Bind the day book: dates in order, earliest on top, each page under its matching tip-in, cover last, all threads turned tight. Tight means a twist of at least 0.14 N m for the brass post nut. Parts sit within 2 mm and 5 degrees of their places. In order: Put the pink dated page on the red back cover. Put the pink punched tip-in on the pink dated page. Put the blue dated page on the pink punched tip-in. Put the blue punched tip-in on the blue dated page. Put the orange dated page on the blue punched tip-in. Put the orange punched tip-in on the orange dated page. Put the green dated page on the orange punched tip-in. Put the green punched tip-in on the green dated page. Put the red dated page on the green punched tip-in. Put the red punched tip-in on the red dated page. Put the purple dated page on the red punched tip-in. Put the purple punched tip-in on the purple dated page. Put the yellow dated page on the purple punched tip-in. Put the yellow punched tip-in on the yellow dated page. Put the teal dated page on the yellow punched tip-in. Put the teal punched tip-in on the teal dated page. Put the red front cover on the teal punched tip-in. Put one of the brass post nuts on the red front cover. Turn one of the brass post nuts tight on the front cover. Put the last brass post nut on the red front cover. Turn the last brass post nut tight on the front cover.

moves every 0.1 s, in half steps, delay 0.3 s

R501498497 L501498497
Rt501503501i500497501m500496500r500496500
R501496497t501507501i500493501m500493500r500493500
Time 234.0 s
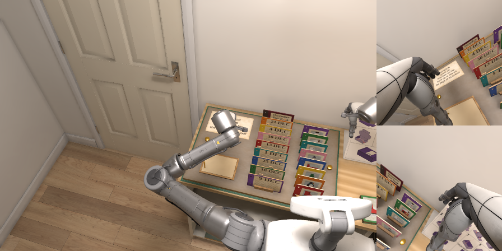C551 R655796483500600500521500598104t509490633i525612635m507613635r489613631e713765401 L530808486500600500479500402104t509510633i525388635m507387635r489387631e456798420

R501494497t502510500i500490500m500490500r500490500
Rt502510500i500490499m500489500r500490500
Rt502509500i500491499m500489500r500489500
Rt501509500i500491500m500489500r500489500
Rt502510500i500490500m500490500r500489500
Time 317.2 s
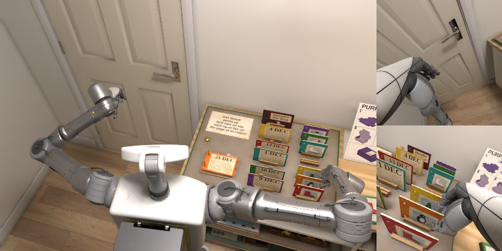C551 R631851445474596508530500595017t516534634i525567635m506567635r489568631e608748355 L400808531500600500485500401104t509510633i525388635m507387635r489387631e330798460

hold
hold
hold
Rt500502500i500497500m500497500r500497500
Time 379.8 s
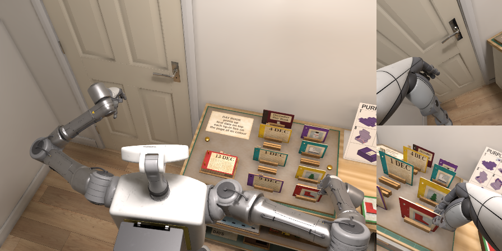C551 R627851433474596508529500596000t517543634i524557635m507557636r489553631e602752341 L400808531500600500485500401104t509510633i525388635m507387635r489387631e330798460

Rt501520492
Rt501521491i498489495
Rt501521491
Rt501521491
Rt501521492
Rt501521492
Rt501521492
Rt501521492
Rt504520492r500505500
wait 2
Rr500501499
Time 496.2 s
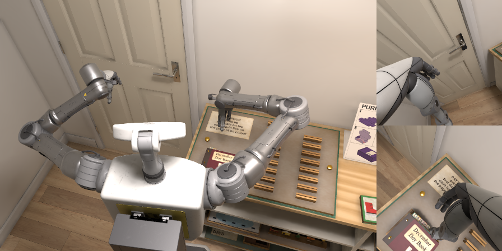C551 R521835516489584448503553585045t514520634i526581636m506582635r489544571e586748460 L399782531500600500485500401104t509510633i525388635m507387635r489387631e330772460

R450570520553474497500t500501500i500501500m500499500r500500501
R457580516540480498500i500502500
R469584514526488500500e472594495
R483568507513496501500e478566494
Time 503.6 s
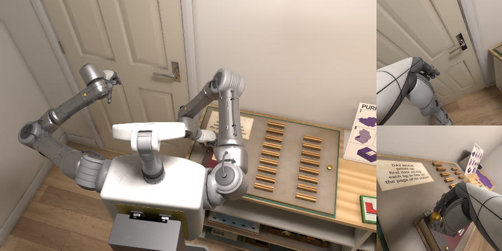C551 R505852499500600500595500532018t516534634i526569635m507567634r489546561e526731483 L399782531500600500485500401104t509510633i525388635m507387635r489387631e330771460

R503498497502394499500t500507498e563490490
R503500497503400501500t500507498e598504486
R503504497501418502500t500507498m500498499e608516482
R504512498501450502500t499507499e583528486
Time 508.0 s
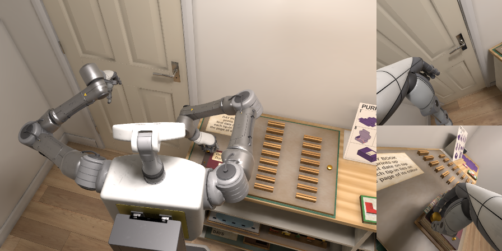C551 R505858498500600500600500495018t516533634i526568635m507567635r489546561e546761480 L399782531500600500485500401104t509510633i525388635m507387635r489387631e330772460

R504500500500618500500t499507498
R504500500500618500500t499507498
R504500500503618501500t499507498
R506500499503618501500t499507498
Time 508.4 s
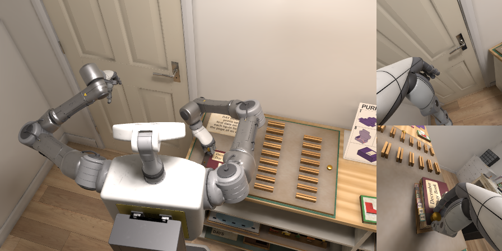C551 R505858498500600500554500416018t516533634i526568635m507567635r489546561e551772477 L399782531500600500485500401104t509510633i525388635m507387635r489387631e330772460

R506500499501618502500t499507499
R506500499501618502500t499507498
R506500498503620501500t499507498m500497499e592512430
R506500498503620501500t499507498
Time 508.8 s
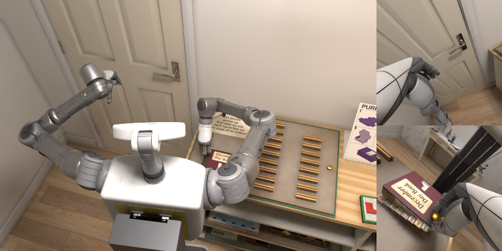C551 R505858499501600500473500404018t516533634i526568635m507567635r489546561e564779469 L399782531500600500485500401104t509510633i525388635m507387635r489387631e330772460

R506500498503620503500t499507499
R506500498503604503500t499507499
R505498496502562504500t499507499
Rt499506498
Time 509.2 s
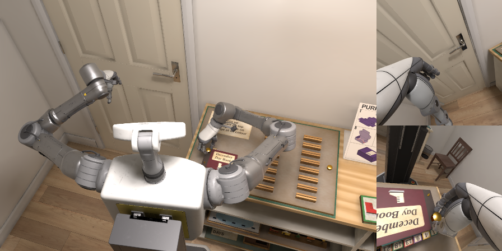C551 R505858499502600500415501448018t516533634i526568635m507567635r489546561e582782456 L399782531500600500485500401104t509510633i525388635m507387635r489387631e330771460

Rt499506498
R502500499503500501500t499506498
Rt498506498
Rt498506498
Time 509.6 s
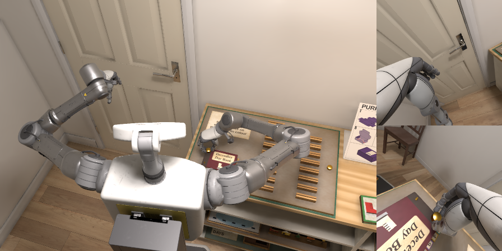C551 R506858499500600499400500504018t516534634i526569635m507568635r489546561e591780448 L399782531500600500485500401104t509510633i525388635m507387635r489387631e330771460

Rt499504499i500497499m500498499
Rt500501500i500499500m500499500
Rt500499500i500501500m500501500
hold
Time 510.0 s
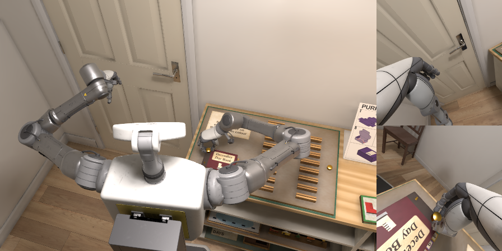C551 R506858499500600500400500504018t516534634i526569635m507568635r489546561e591780447 L399782531500600500485500401104t509510633i525388635m507387635r489387631e330771460

Rt500499500i500501500m500501500
R501498497t500498500m500501500
Rt499496500i499504500m500504500
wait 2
Rt500499500i500500499r500498505
R501498497500496500500t500499500i500499500r500497507
R499496498500482500500r500497507
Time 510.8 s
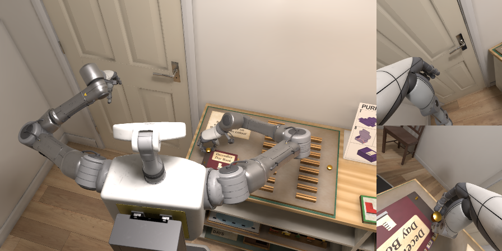C551 R506858499500600500400500504027t515529634i525574636m507572635r489546561e592780447 L399782531500600500485500401104t509510633i525388635m507387635r489387631e330771460

R499496498500458500500r500499505
R500496500501424497500r500500504
R498496501499398498500
R496494502499386498500
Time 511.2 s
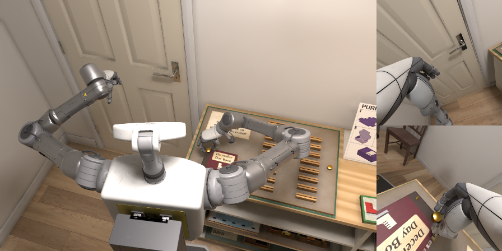C551 R506858499500600500400500499029t515528634i525574635m507573635r489543567e591780448 L399782531500600500485500401104t509510633i525388635m507387635r489387631e330771460

R495496498499384498500
R497496497499384498500
R498496496499384498500
R500496496501384497500
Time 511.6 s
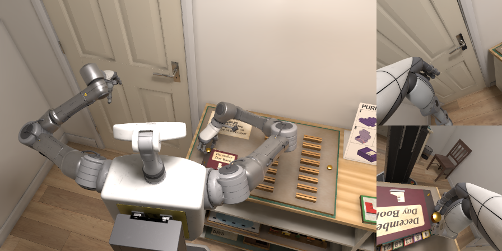C551 R506857499500600500415500447029t515528634i525573636m507573635r489543571e579782459 L400782531500600500485500401104t509510633i525388635m507387635r489387631e330771460

R500498496501382497500
R500498496500382496500
R501498497500384496500
R503496497501384497500
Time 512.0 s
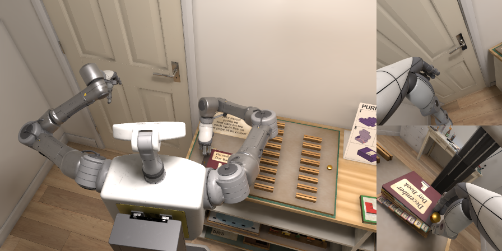C551 R505857499499600501492501400029t515528634i525573636m507573635r489543571e561777471 L399782531500600500485500401104t509510633i525388635m507387635r489387631e330771460

R503496497501382497500
R503498497501382497500
R503498497501384497500
R503498497501384497500
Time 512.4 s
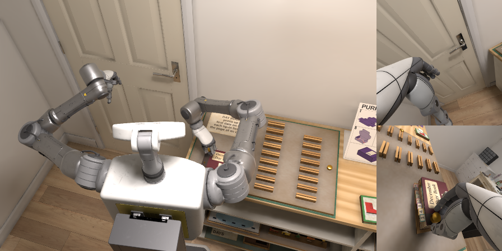C551 R505857499499600500561501421029t515528634i525573636m507573635r489543571e550769478 L399782531500600500485500401104t509510633i525388635m507387635r489387631e330771460

R503498497500384500500
R505498496500384500500
R506496498500386500500
R504496498502386499500e522440495
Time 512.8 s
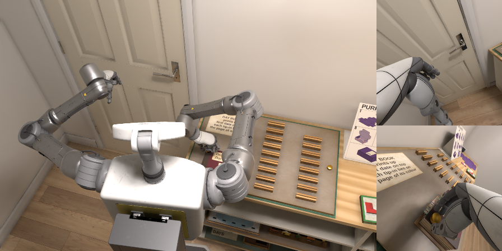C551 R505857498500600500600500503029t515528634i525573636m507573635r489543571e546759480 L399782531500600500485500401104t509510633i525388635m507387635r489387631e330771460

R504498498502386499500 Le504502505
R504498498500386500500
R503500497498386501500
R502494499498386501500e576462465
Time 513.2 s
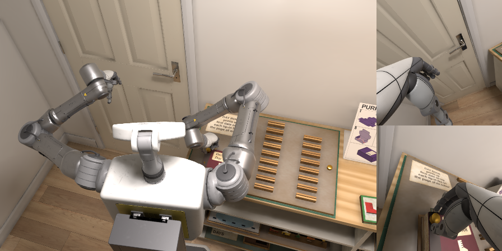C551 R506857498500600500572500569029t515528634i525573636m507573635r489543571e550747480 L399782531500600500485500401104t509510633i525388635m507387635r489387631e330771460

R504498498501398502500e585492459
R506498499501440502500e559504470
R504498500501480502500
hold
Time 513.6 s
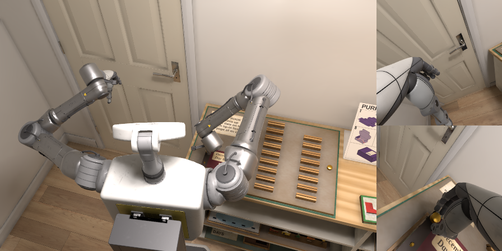C551 R506857498501600499487501599029t515528634i525573636m507573635r489543571e560736475 L399782531500600500485500401104t509510633i525388635m507387635r489387631e330771460

hold
R501500497
Ri500499500m500499500
Rt501503500i500495500m500496500
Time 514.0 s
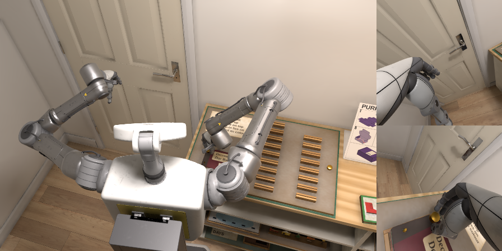C551 R506857498501600500460500592029t515528634i525573636m507573635r489543571e568736472 L400782531500600500485500401104t509510633i525388635m507387635r489387631e330772460

R502502499t501504500i500494500m500495500e506512498
Ri500494500m500495500e511518495
R501504497t501503501i500500499m500496500
Rt500500501
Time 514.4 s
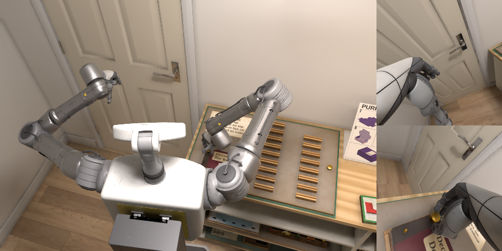C551 R506857498501600500461500592027t515529634i525572636m507572635r489543571e569737471 L399782531500600500485500401104t509510633i525388635m507387635r489387631e330772460

Rt500504499i500495499m500498499
R501498497501508502500t501510497i499491499m500496498r500500497
R501498497501520502500t501510496
R501498497500538500500t501512497i499491498m500494498r500500497
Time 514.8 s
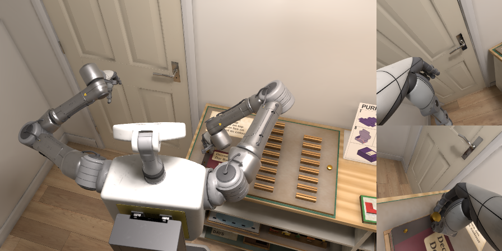C551 R506858498501600500461500592020t515532635i526570635m507567636r489543571e570739471 L399782531500600500485500401104t509510633i525388635m507387635r489387631e330772460

R501498497500556500500t501512496r500500497
R498498496500578500500t501513496i498490497r500500497e473548518
R498500496500596500500t501515496r500500497e449548529
R498498496500608500500t501517495i498489497m500495498r500501497
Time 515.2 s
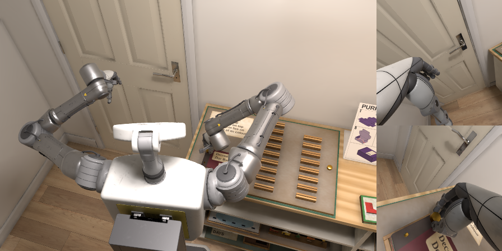C551 R506858498500600500475500597017t516533634i526568636m507565635r489543568e571742471 L399782531500600500485500401104t509510633i525388635m507387635r489387631e330772460

R497498497502612499500t501517495r500501497
R497500497500612500500t501517495m500496498r500501497
R497498499500612500500t501515496i498490497m500497499r500501498
R499498498500610500500t501513496i498491497r500501498
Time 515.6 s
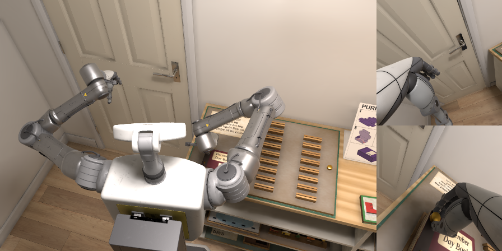C551 R506858498499600500538500592016t516533634i526567636m507563634r489544564e563752475 L399782531500600500485500401104t509510633i525388635m507387635r489387631e330772460

R499500498499610498500t501513496m500498499r500501499e457542508
R498500501500612500500t501512497i498492497r500502499e456520510
R498498501500612500500t501512497m500499500e461508510
R501498502500612500500t501513496m500498499
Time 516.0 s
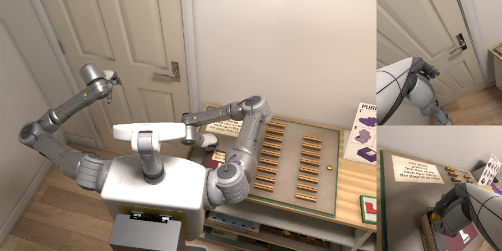C551 R506858498499600500593500537016t516533634i527567636m507564634r489545561e554765477 L399782531500600500485500401104t509510633i525388635m507387635r489387631e330772460

R502498504500612500500t502515496i498490497m500496499
R503500503501612502500t502515496
R503500503503612501500t502516496i498489497
R505500502503612501500t502514496
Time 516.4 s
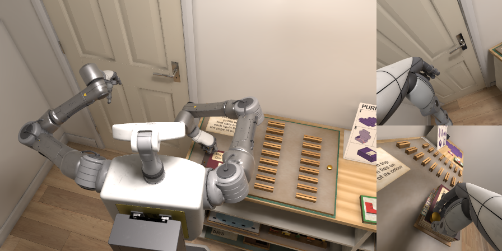C551 R505858498500600500591500459017t516533634i526567636m507564635r489547560e548769478 L399782531500600500485500401104t509510633i525388635m507387635r489387631e330771460

R505500502501612502500t501513497i498490497
R507500501501612502500t501511497i498491497m500497499e557530466
R507500501501612502500t501509497i498492497m500499499
R507500501501612502500t501508498i498493498m500499500e575536446
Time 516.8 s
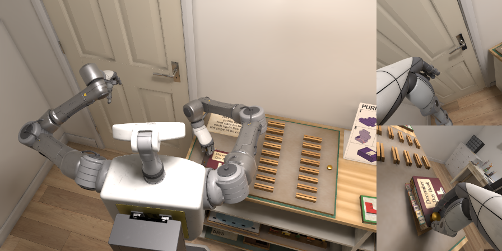C551 R504858498501600500535500406016t516533634i526567636m507564635r489547560e554778474 L399782531500600500485500401104t509510633i525388635m507387635r489387631e330771460

R507500501501612502500
R508500499503612501500t502511497i498491497m500497499
R508500499503614501500t502513497i498490497
R507500497501612502500t502512497
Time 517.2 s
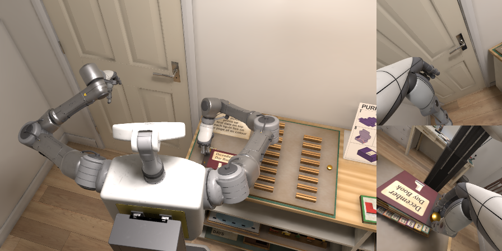C551 R505858499500600500457500410017t516533634i526567636m507565635r489547560e567784465 L399782531500600500485500401104t509510633i525388635m507387635r489387631e330772460

R507498497501612502500t502512497
R506498498501580502500t502511497
R505498496502538504500
Rt501509498
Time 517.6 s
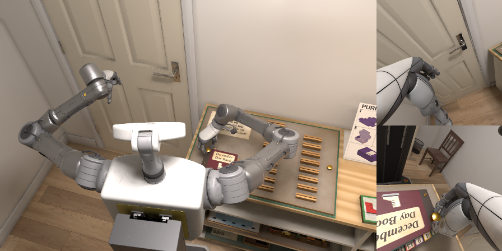C551 R505858499501600500405501468017t516533634i526567636m507565635r489547560e584788451 L399782531500600500485500401104t509510633i525388635m507387635r489387631e330772460

Ri498490497
Rt501508498i499491497m500497499
Rt501504499i499496499m500499500
R503498497502500499500t500501500i500501500m500501500
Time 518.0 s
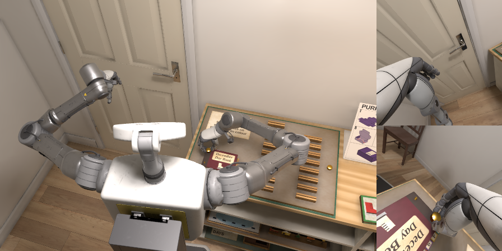C551 R506858499500600500400500504017t516534634i526568636m507565635r489547560e591787445 L399782531500600500485500401104t509510633i525388635m507387635r489387631e330772460

Rt500499500
hold
Rt500499500i499500500m500500499
Rt500498500i500502500m500501500
Rt499495500i500506500m500507500r500499502
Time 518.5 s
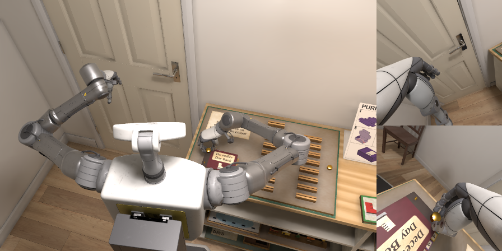C551 R506858499500600500400500504019t516533634i526569636m507567636r489547560e591787445 L399782531500600500485500401104t509510633i525388635m507387635r489387631e330772460

Ri500506499m500507500r500498505
Rt500498500i500503499r500499506
Ri500500499m500501500r500499506
Ri500498500r500499505
Rm500499500r500498504
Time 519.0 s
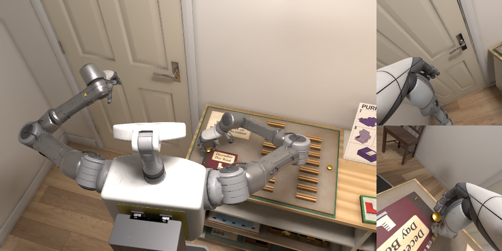C551 R506858499500600500400500504030t515528634i526575636m507573635r489546562e591787445 L399782531500600500485500401104t509510633i525388635m507387635r489387631e330772460

R501498497500488500500r500499503
R499496498500472500500
R499494498500442500500
R500494500500410500500
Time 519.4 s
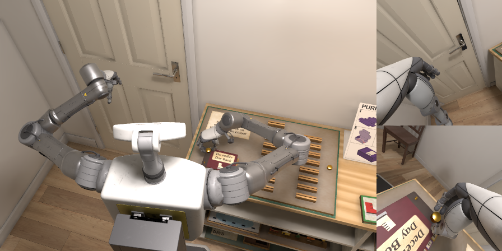C551 R506858499500600500400500504030t515528634i526574636m507574635r489544569e591787445 L399782531500600500485500401104t509510633i525388635m507387635r489387631e330772460

R497496499499390498500
R496496500499384498500
R497496497499384498500
R498496496499384498500
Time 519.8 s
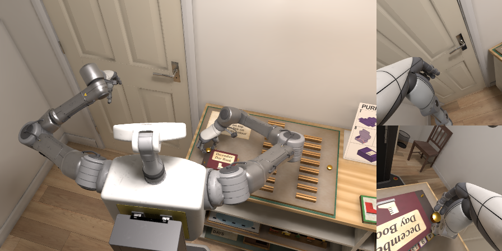C551 R506857499500600501406500465029t515528634i526573636m507574635r489544571e584788451 L400781531500600500485500401104t509510633i525388635m507387635r489387631e330772460

R498496496501382497500
R500496496501384497500
R500498496501384497500
R500498496500382496500e436452539
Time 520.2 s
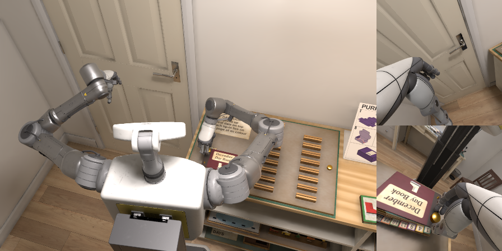C551 R505857499499600500462500407029t515528634i526573636m507574635r489544571e567784466 L399782531500600500485500401104t509510633i525388635m507387635r489387631e330771460

R503498497500382496500e441440539
R503496497501384497500
R502498495499384498500
R505498496499384498500
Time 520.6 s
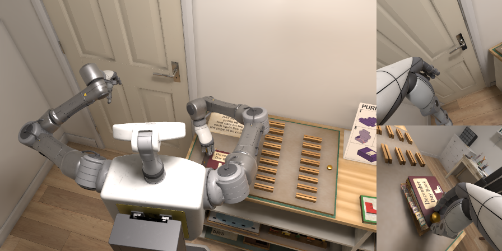C551 R505857499499600501543501410029t515528634i526573636m507574635r489544571e554776475 L399782531500600500485500401104t509510633i525388635m507387635r489387631e330771460

R505498496501384497500
R503498497502384499500
R503498497500384500500
R503498497500386500500
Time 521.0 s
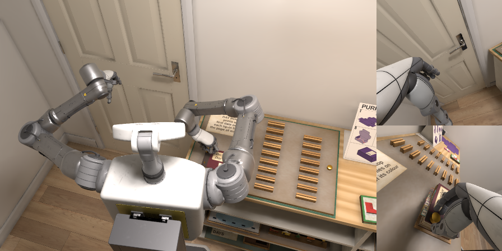C551 R505857498500600500596500472029t515528634i526573636m507574635r489544571e547764479 L399782531500600500485500401104t509510633i525388635m507387635r489387631e330772460

R503496497500386500500
R504496498500386500500
R504498498500386500500e547452482
R504498498500386500500
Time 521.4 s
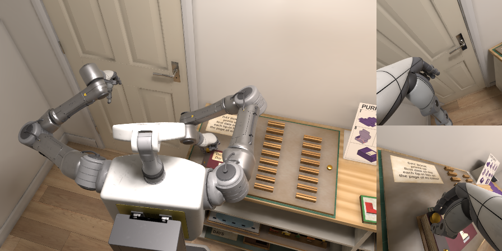C551 R505857498500600500585500553029t515528634i526573636m507574635r489544571e549753480 L399782531500600500485500401104t509510633i525388635m507387635r489387631e330772460

R504498498501386502500
R504498498501388502500e565466465
R504498498501418502500e558488468
R506498499501462502500
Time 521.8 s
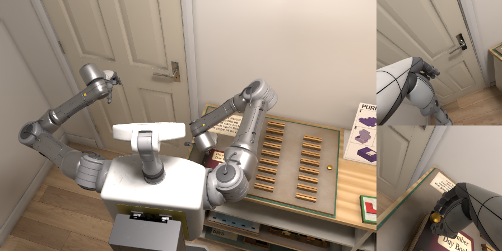C551 R506857498501600500528500596029t515528634i526573636m507574635r489544571e558741477 L399782531500600500485500401104t509510633i525388635m507387635r489387631e330772460

hold
hold
hold
hold
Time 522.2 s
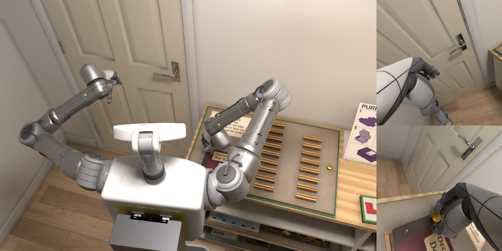C551 R506857498501600501462500592029t515528634i526573636m507574635r489544571e568736472 L399782531500600500485500401104t509510633i525388635m507387635r489387631e330772460

R501500497t500503500i500497500m500497500e503506501
R501502497t501505500i500494500m500495500e510512498
R502504499t501505500m500495500e513518494
Rt501505500i500495500m500495500e511516495
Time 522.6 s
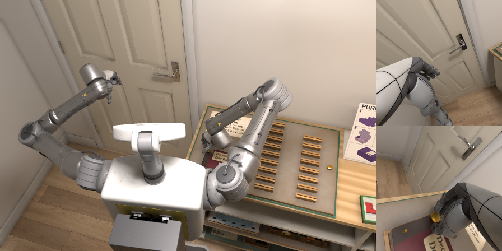C551 R506857498500600500461500592029t515528634i526573636m507574635r489544571e568737471 L399782531500600500485500401104t509510633i525388635m507387635r489387631e330772460

R502500499t500502499i499497499m500499499
R502498499500502500500t500507498i499495498m500498498r500500498
R501500497500512500500t501507498r500500497
R501498497500526500500t501508498i499495499m500498500r500500497
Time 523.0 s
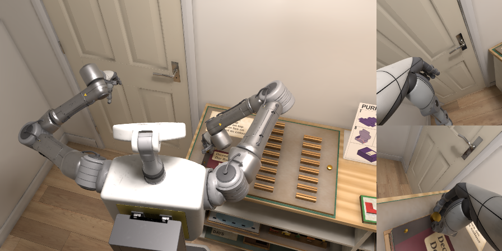C551 R506858498500600500461500592020t516533634i526569636m507568635r489544571e571739470 L399782531500600500485500401104t509510633i525388635m507387635r489387631e330772460

R501498497500544500500t500507498r500500497
R501498497500560500500t501509498m500498500r500500497
R500500496500582500500t501511497i499494498m500497499r500500497e466546521
R498500496502602499500t501512497i499493498r500500497
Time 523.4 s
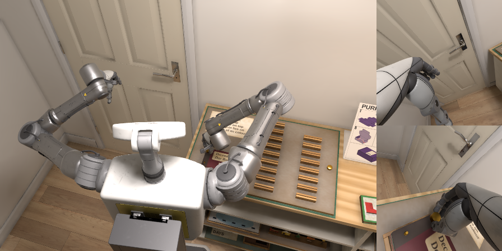C551 R506858499500600500466500594019t516533634i526568635m507567634r489544569e571741471 L399782531500600500485500401104t509510633i525388635m507387635r489387631e330771460

R498500496502610499500t501514496i499492498m499496498r500501497e440560528
R499498498500612500500t501516495i498492497m499495498r500501497
R499498498500612500500t501516495i498491497
R499500498500612500500t501517495r500501498
